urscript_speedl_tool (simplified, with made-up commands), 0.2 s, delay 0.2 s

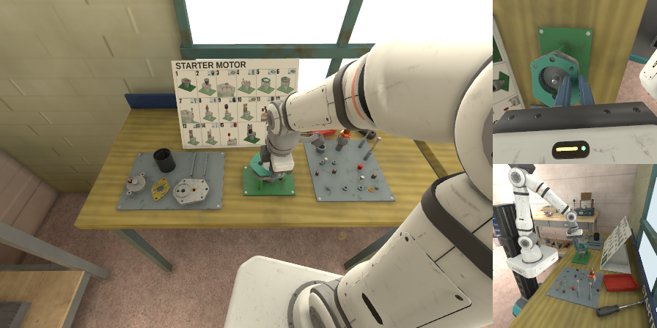R 79 509 371, -2 99 11, 13 11 -99, 12. Camera 605, 0 79 62, 100 0 0

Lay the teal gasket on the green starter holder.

speedl(in_tool([-0.003, 0.006, 0.023, 0.00, 0.00, 0.00]), a=5)
rq_move(234)
